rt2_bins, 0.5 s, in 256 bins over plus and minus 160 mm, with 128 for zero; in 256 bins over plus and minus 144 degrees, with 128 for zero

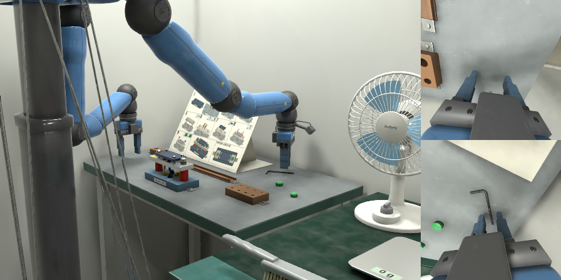R 672 -155 35, 0 0 -100, 85 53 0, 26. L 324 321 45, 0 0 -100, -100 0 0, 60. Base. Camera -602 -1268 511, 62 75 -23, 77 -64 0

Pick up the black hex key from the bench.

0 127 127 112 128 128 128 183 128 128 128 128 128 128 93 128 128 128
